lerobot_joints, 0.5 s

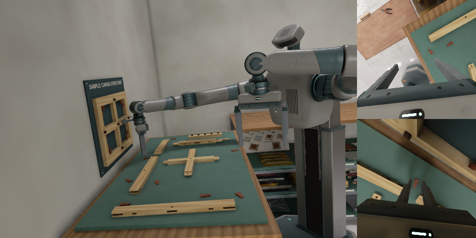R joints 84 36 -77 46 80 -93 22, 776 -446 896, 0 0 -100, -21 -98 0, 33. L joints 111 49 -99 97 -75 95 -95, 609 310 1055, 0 0 -100, 60 -80 0, 128. Torso joints 657. Base. Camera 1216 934 1314, -44 -88 -17, -88 46 -12
{"right_j1.pos": 84.0, "right_j2.pos": 36.3, "right_j3.pos": -76.5, "right_j4.pos": 46.3, "right_j5.pos": 79.6, "right_j6.pos": -93.5, "right_j7.pos": 21.5, "right_grip.pos": 26, "left_j1.pos": 111.2, "left_j2.pos": 48.6, "left_j3.pos": -99.2, "left_j4.pos": 97.4, "left_j5.pos": -75.2, "left_j6.pos": 95.0, "left_j7.pos": -94.9, "left_grip.pos": 100, "t1.pos": 656.8, "forward.pos": 0.0, "left.pos": 0.0, "turn_left.pos": 0.0}

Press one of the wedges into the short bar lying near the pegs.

{"right_j1.pos": 82.5, "right_j2.pos": 36.2, "right_j3.pos": -77.8, "right_j4.pos": 45.7, "right_j5.pos": 80.2, "right_j6.pos": -91.0, "right_j7.pos": 21.1, "right_grip.pos": 26, "left_j1.pos": 111.2, "left_j2.pos": 48.5, "left_j3.pos": -99.2, "left_j4.pos": 97.4, "left_j5.pos": -75.2, "left_j6.pos": 94.9, "left_j7.pos": -94.9, "left_grip.pos": 100, "t1.pos": 657.0, "forward.pos": 0.1, "left.pos": 0.2, "turn_left.pos": 0.0}
